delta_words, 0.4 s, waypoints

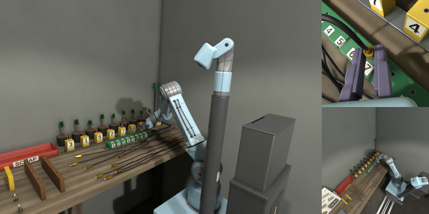R -119 433 1232, -85 51 -9, -11 0 99, 13. Base. Camera 510, 1 23 97, 100 -5 0

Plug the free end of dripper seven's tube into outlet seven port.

R left 1 down 19 tipaway 0 close 13 B500500500
